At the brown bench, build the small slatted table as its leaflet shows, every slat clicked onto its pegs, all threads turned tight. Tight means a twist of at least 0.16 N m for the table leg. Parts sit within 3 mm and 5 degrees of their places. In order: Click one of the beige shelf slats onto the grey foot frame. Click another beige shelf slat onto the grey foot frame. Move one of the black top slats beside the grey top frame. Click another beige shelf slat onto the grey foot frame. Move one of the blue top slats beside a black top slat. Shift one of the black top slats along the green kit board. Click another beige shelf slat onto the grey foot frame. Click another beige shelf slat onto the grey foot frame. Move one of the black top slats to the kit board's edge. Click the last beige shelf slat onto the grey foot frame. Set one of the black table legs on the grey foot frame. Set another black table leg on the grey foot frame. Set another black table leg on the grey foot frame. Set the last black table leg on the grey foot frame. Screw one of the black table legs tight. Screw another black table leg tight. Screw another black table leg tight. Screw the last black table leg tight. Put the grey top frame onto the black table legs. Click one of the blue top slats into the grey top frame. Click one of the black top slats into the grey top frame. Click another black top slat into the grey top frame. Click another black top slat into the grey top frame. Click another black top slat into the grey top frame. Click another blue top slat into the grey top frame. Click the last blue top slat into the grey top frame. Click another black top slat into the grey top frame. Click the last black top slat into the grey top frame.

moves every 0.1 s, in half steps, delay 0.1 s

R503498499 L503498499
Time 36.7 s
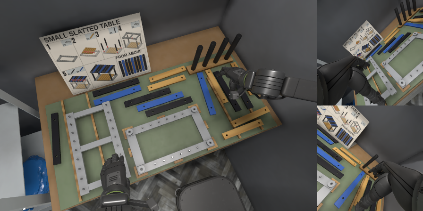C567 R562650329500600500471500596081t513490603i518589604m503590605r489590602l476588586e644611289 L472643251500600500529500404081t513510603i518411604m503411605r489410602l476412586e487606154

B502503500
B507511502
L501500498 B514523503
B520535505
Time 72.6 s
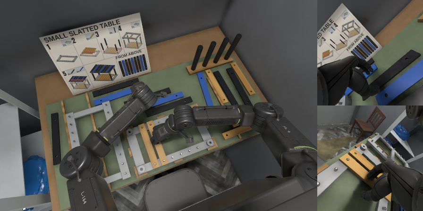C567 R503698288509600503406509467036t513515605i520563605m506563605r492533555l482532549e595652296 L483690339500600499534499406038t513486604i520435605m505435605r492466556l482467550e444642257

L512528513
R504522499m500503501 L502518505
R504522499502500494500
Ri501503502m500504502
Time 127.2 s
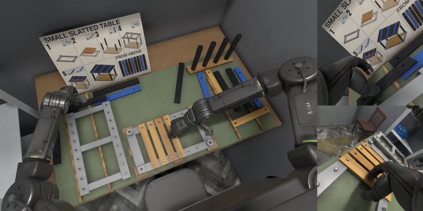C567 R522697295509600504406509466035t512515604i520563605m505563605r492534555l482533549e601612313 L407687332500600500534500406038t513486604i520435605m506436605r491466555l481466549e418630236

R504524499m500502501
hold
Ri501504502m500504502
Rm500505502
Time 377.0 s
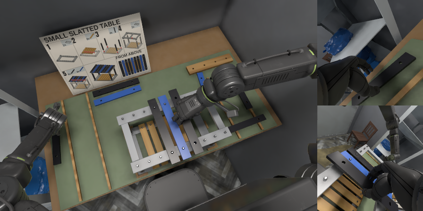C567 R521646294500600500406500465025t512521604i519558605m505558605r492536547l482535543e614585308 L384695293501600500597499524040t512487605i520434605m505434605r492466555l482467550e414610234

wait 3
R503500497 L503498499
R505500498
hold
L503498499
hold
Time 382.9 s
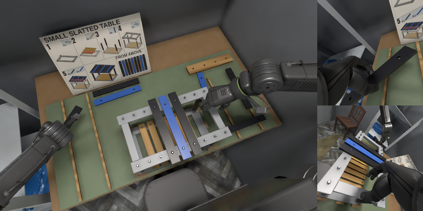C567 R548644304508600500400508499041t512513605i520566606m505566605r492534555l482532550e637588292 L405673291499600501588501452025t513482604i520445605m505445605r491465547l482465543e406598214

R602502535501546503500 L591400491501586498500
R602508531501548503500 L591398491501586498500t502478494i498512496r500499500
R602516529502550501500 L591400491500586500500
R598528523502552501500e538540401 L593404491500586500500
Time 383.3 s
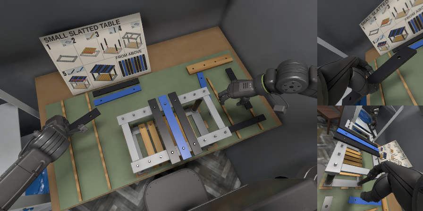C567 R564645310505600498403505525040t512513605i520566605m505566605r492534555l482532550e650593274 L420656290500600501556501417025t513482604i520445605m505445605r492464547l482465543e405593202

R593538519502554501500e531540405 L595414492500586500500
R584552509501554503500e523540408 L599426491500586500500
R577562500501554503500 L605438493501586498500
R565576492501552503500 L612454492501584498500
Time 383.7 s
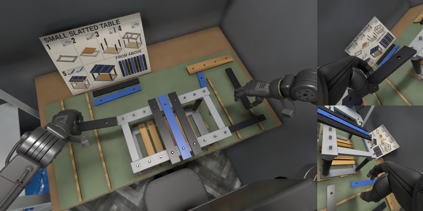C567 R579652313503600497416504553040t512513605i520566605m505566605r492534555l482532550e656600258 L436643288500600501510501401025t513482604i520445605m505445605r492464547l482465543e406591197

R559584485504550501500 L616468491501584498500
R550590480504548501500e503498456 L622484491501586498500
R544594478504548501500e503488474 L627496491501586498500
R539594474502546501500e502488488 L629506492501586498500
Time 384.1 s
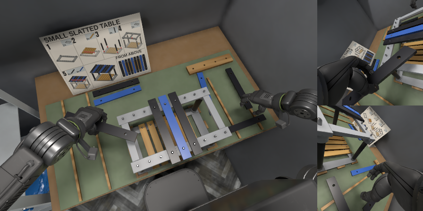C567 R589666311501600498435502576040t512513605i520566605m505566605r492534555l482532550e657603246 L455638287500600501463501407025t513482604i520445605m505445605r492464547l482465543e405589201

R537594473502546501500e501498496 L631512490500586500500e511478598
R533586474504540501500e499506502 L633516491498586499500e515480610
R529576479504536501500e498508510 L634516489499584497500e525482618
R523562483504526499500e498506518 L623516490499576497500
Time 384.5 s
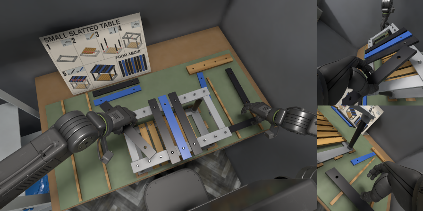C567 R595681307500600499456501590040t512513605i520566605m505566605r492534555l482532550e658602245 L476640286500600500424500435025t513482604i520445605m505445605r492464547l482465543e407586216

R515550488502518501500e497498533 L605518492501566498500
R509538493501512498500e494492545 L575526493501546498500
R504530495500506500500e494490545 L544530497501528498500
R501518496e493492536 L520526497
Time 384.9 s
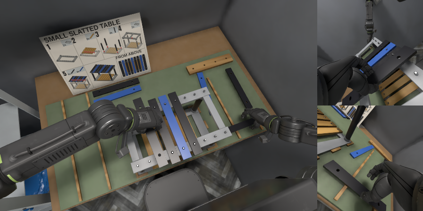C567 R598690305500600500466500594040t512513605i520566605m505566605r492534555l482532550e657602249 L493643285500600500406500466025t513482604i520445605m505445605r492464547l482465543e412584233

Re497494520 L506514496501506498500
L501504496
hold
hold
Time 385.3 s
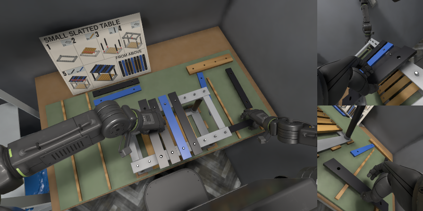C567 R598692305500600500466500594040t512513605i520566605m505566605r492534555l482532550e657601253 L494646285501600500405501469025t513482604i520445605m505445605r492464547l482465543e413586236

R498500499
hold
hold
hold
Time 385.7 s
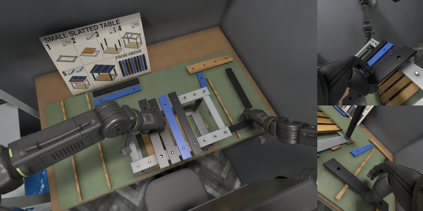C567 R598692305500600500466500594040t512513605i520566605m505566605r492534555l482532550e657601254 L494646285501600500405501469025t513482604i520445605m505445605r492464547l482465543e413586236

hold
hold
R498498495 L498498495
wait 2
R499498497
L499500497
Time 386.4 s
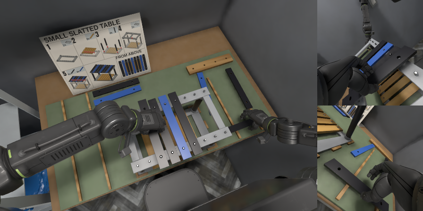C567 R597692305500600500466500594040t512513605i520566605m505566605r492534555l482532550e657601254 L494646285501600500405501469025t513482604i520445605m505445605r492464547l482465543e413586236

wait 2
R501516498 L498504499498498499500
R500536500501502498500 L496510501497496501500
R500548500 L497512501497494501500
R500548500 L498510499498496499500
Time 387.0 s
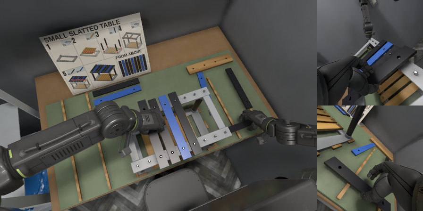C567 R598695305500600500466500594040t512513605i520566605m505566605r492534555l482532550e656601257 L494647285501600499405501468025t513482604i520445605m505445605r492464547l482465543e413587236

R498532499 L499508497500498494500
R499516497 L498508495503500491500
R499504496 L496508494505500485500
L496508494507500481500
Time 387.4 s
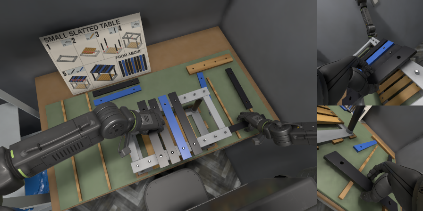C567 R598701305500600500467500594040t512513605i520566605m505566605r492534555l482532550e653600267 L493649285504600500406504467025t513482604i520445605m505445605r492464547l482465543e412588235

L495504496505500485500
L497502497
hold
hold
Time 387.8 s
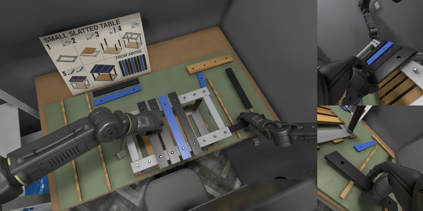C567 R598701305500600500467500594040t512513605i520566605m505566605r492534555l482532550e653600267 L493649285512599502406512467025t513482604i520445605m505445605r492464547l482465543e411592232

hold
R499498497500498500500t500505500i500495500m500495500 L499500497t501489498i499506498m500505498
L499502497t499500500i500501500m500501500
R499498497500496500500t500505500i500495500m500495500 L499500497t500501500i500499500m500499500
R501498498500496500500t500505500i500494500m500495500 L499498497t500501500i500498500m500498500
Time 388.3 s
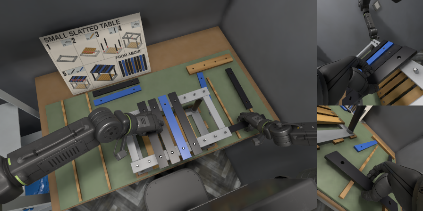C567 R598701305500600500466500594033t512516605i520562605m505562605r492534555l482532550e653600267 L493650285512599503406512467026t512483605i520444605m505444605r492464547l482465543e411592232

R501498498500496500500t500504500i500495500m500495500 L501490498499500504500t500501500i500498500m500498500
R501498498500496500500t500500499i500499500m500494500 L501484498499500508500t500502500i500497500m500497500
Rt501505499i500497499m500498499 L499480496497500514500t500503500i500494500m500494500r500500501l500500501
R499500497500496500500t501515497i499494499m500496498r500500498l500501499 L498480495496500518500t500501500r500502505l500501505
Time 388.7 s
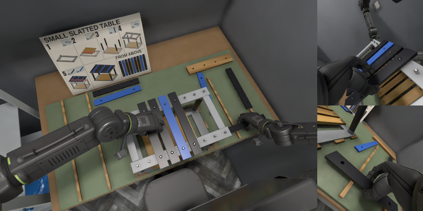C567 R598700305500600500464500593028t512518605i520558606m506558606r492534555l482532550e653600266 L493649285510599502406510467031t512485605i520442605m505442605r492464547l482465543e411591232

Rt502522494i499490497m499493496l501500498 L490486492494500521500t500499500r500501504
R499498497502496501500t502522493i499489497m499491496r500500497l501500498 L481492487494498521500l500501502
R499498497502496501500t502522493i499488496m499489496l501500498e499498504 L476500485494498521500r500500502l500500501
R501498498500496500500t502521494i498488497r500500498l501500498e499498504 L474506484495498519500l500500501
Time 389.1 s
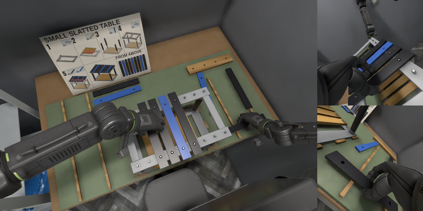C567 R598701305500600500462500593025t513520604i520558605m505558605r492534553l482533548e653600266 L492646284499600499406499467037t512486605i520437605m505437605r492465552l482466547e412587234

Rr500500498l500500498e498498506 L481510487r500500502
Rm500490497r500500498l500500498 L488514491r500500502l500500501
L495516496
Rr500500498l500501498 L497520497499500502500l501500501
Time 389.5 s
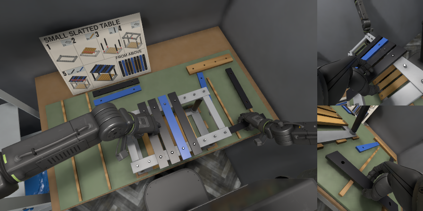C567 R598701305500600500461500592025t512520604i520557606m505557605r492534550l482533545e653600266 L488648282491600497406490466036t512485605i520437605m505437605r492466554l481466548e412585234

L499520497r500501501
L497522497
Rr500501499l500501499 Li500498501m500498501l500501501
L494522498i500497501m500496501
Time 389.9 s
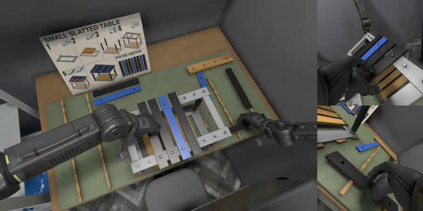C567 R598701305500600500461500592025t512520604i520557606m505557605r492534549l482534544e653600267 L489649282491600497406491466034t512485605i520439604m505439604r492466555l482467549e412586234

Li500496502
Li500495502m501495502
Rr499501499l500501500 L492520497i500494502m501494502
Li500493502m501493502
hold
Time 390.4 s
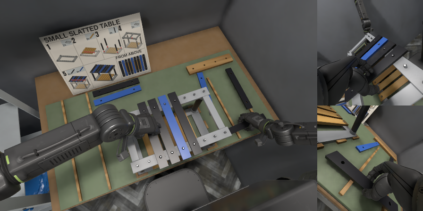C567 R598701305500600500461500592025t512520604i520557606m505557605r492535548l482535543e653600267 L489649282492600497406491466033t512485605i520440604m505439604r492467555l482467550e412586234

R496498501 Li501492503m501493503
R495498502 Lm501493503
Li501492502m501493502
Li501491501
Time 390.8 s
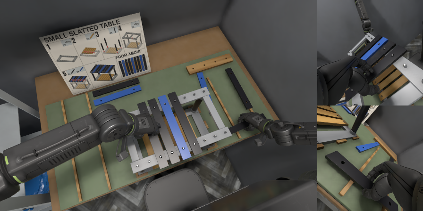C567 R598700305500600500461500592025t512520604i520557606m505557605r491535547l482535543e653600267 L488649282492600498406492466035t512485605i520439606m505437605r492467555l482467550e412586234

R497500501 Lm500493502
hold
Li500491501
Lm500493502
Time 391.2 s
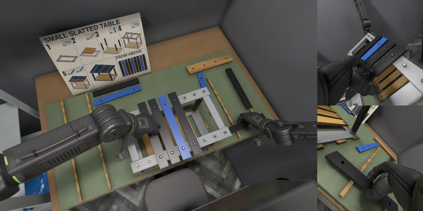C567 R597701305500600500461500592025t512520604i520557606m505557605r491535547l482535543e653600267 L488649282492600498406492466036t512485605i520438606m505437605r492467555l482467550e412586234

R498488499 L496512499t500499500m500494502
R497468501t501522493r500501500 L496494499i501491501
R499444504500494500500 L486482514499492504500m501495501
R499422504500486500500 L472472537499478502500
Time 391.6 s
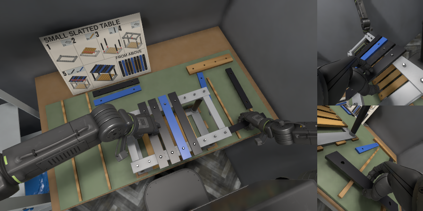C567 R597698305500600500461500592025t512520604i520557606m505557605r491536547l482535543e653600265 L488648282491600497406491466038t513485605i520433606m505434606r492467555l482467550e412586234

R498398506500472500500 L455472565500462500500i500503499m500501499
R497372509500458500500 L439480586503448499500i500507499m499505499e501490498
R495356515502448501500 L429496600503440497500e502496505
R491350520502444501500 L426508605505436498500i500504500e506498513
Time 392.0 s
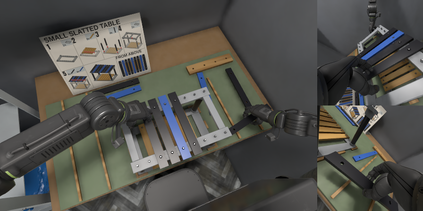C567 R597681307501600499447501585025t511520604i520557606m505557606r491536547l482535543e657594253 L481644293492600495416491447037t513484605i520435606m505435606r492467555l482467550e412584233

R482352521502440501500 L426522605505436498500e506504517
R464354517502436501500 L429538602505434498500e510510525
R440362508502428501500 L433554597505432498500e514518533
R407382494501424503500 L437570592505430498500e520526544
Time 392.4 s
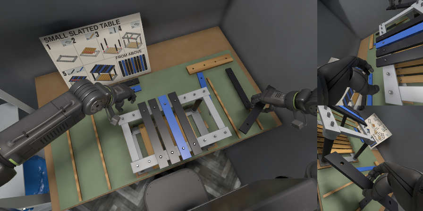C567 R594657310502600500422501562025t511520604i520557606m505557606r491536547l482535543e656577249 L469648311496600494441493420035t513484605i520437606m505436606r492467555l482467550e413585236

R379412481499422502500 L439586584507430498500
R359448472499426502500 L443598579507430498500
R348474466497432501500 L447606574506432500500
R344492462499436502500 L450608573506432500500
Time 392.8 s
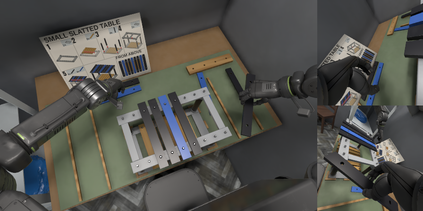C567 R575643308501600501403501523025t511520604i520557606m505557606r491536547l482535543e655583257 L459662325500600495476495403035t513484605i520437606m505436606r492467555l482467550e416590243

R342498461499440502500 L451608571508434501500
R342498459500440500500t503521494m500489496 L452608568508434503500
R350498462500444500500 L457602561506440502500e559576554
R366500464500450500500 L464590551506450502500e559566547
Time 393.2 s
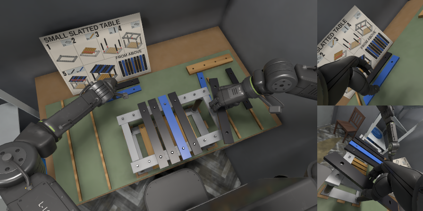C567 R549643302501600500401501488025t511520604i520557606m506557606r491536547l482535543e644603283 L451680337500600498514498401035t513484605i520437606m505436606r492467555l482467550e423602251

R391508471501460503500 L474574537504462501500
R429518478501472503500 L486558520504476501500
R461524486 L493542508
L500524500
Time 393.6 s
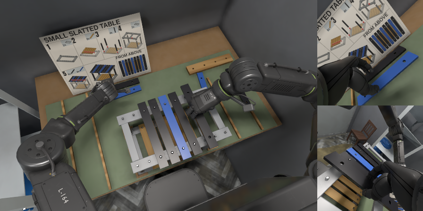C567 R532644298501600500406501467025t512520604i520557606m506557606r491536547l482535543e625615299 L446692344501600499534499406035t513484605i520437606m505436606r492467555l482467550e431612258

R496510494500498500500 L501510498502498501500
L501502498
hold
hold
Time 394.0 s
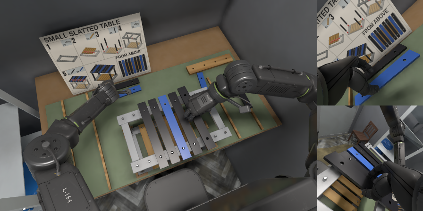C567 R530646298501600500406501465025t512520604i520557606m506557605r491536547l482535543e623617300 L446694344500600500535500406035t513484605i520437606m505436606r492467555l482467550e433614259

hold
Rt504522494
R501498496
R504498495 L501498496
hold
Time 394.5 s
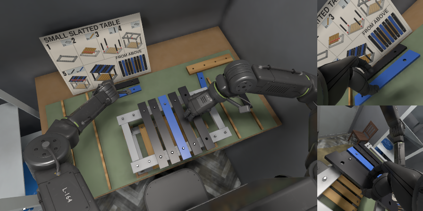C567 R530646298501600500406501465025t513520605i520557606m506557605r491536547l482535543e623617300 L446694344500600500535500406035t513484605i520437606m505436606r492467555l482467550e433614259

hold
L501498498
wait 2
R498502499499498502500 L509508499
R498506499499498504500 L516520502500498500500
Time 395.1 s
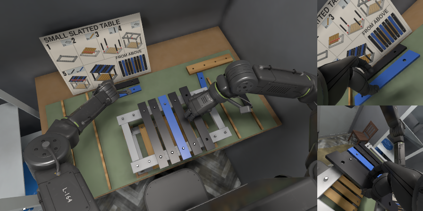C567 R531646297501600500406501465025t513520605i520557606m506557605r491536547l482535543e624616299 L446694344500600500535500406035t513484605i520437606m505436606r492467555l482467550e433614259

R498508499 L520530503
R500508500t501522493m499490496 L518536502
R503508499498500506500 L511534500500498500500
R503508499497500509500 L504530499
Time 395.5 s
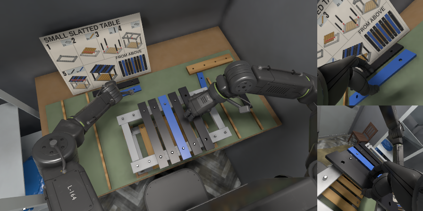C567 R530647298499600500407499464025t513520605i520557606m506557605r491536547l482535543e624617299 L449699345500600500536500407035t513484605i520437606m505436606r492467555l482467550e436617260

R503508499495500515500 L501520498
R503508499494500517500
R503506499495500515500 L502502494
L503500491
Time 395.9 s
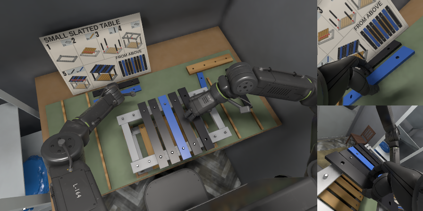C567 R531649298492600497407492464025t512520605i520557606m505557605r491536547l482535543e627618296 L449703345500600500537500407035t513484605i520437606m505437606r492467555l482467550e438620261

L504500489
L502500488
L502502490
L500502494
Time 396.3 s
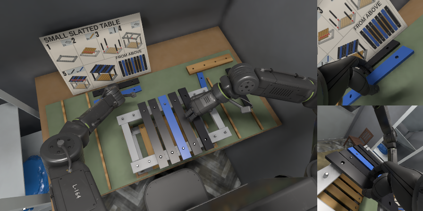C567 R531649298488599496407487464025t512520605i520557606m505557605r491536547l482535543e628618295 L450703344500600500537500407035t513484605i520437606m505437606r492467555l482467550e438620260

Li499500499
hold
L501500498
hold
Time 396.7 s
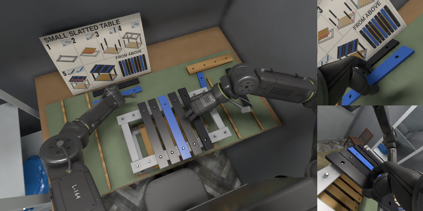C567 R531649298488599496407487464025t512520605i520557606m505557605r491536547l482535543e628618295 L450703344500600500537500407035t513484605i519437605m505437605r492467555l482467550e437621260

hold
R501500498t501516496i500491498m499492497 L499500497500502500500t500497500i501502501m500503500
Rt500506499i500497499m500497499 Lt500494500i501504501m500505500
Rt500499500i500501500m500501500 L499500497500504500500i500504500m500505500
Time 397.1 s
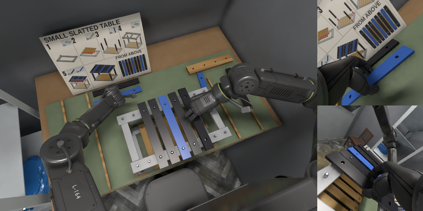C567 R531650298488599496407487464025t512520605i520557606m505557605r491536547l482535543e628618295 L450703344500600500536500407033t512484605i520438605m505438606r492467555l482467550e438621260

R499496497501500498500t500499500i499501500 Lt500494500i500506500m500506500
R499490497501500496500t500499500i499502500m500502500 L501500496500504500500t500496500i500506500m500506500
R499484497503500492500t500498500i500502500m500502500 L501500496500504500500t500493498i500503499m500503498
R499480497505500487500t500495500i500505500m500505500r500499501l500499501 L501500496500504500500t501485496i499505498m500506497r500499498l500499498
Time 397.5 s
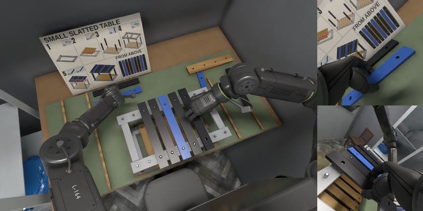C567 R531649298490599496407489464030t512517605i519560606m505559606r491536547l482535543e628618295 L450703344500600500535500406027t512482605i521442606m505442606r492467555l482467550e437620260

R503480497507502481500t500497500r500500503l500500502 L499500497500504500500t502477493i498509497m500508496r500500497l501500498
R511486500508502477500r500498505l500499503 L499500497t502477493i498510497m500509497l501500498
R518492504510502478500r500499503l501498505e488480517 L499500497500504500500i499511497m500510497r500500498l501500498
R523500506509502480500t500501500r500498503e495478513 Lt502478493r500500498e504494506
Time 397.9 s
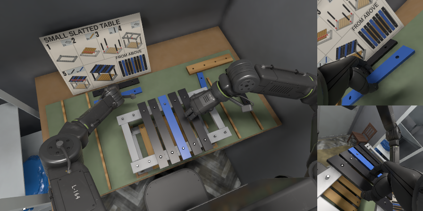C567 R532646298500600500406500465037t512514605i519564606m505564606r491535551l481534546e625616298 L450704344500600500533500406025t512480605i520442605m505442605r492467553l482467548e437620260

R523504506507502481500r500499503l500500501e501476509 L499500497500504500500r500500498l500500498
R518508504505502487500l500500502e502480505 Lr500500498l500500498
R510512502e501486503
R504518499501500496500i501499500r500500501 Lr500500498l500499498
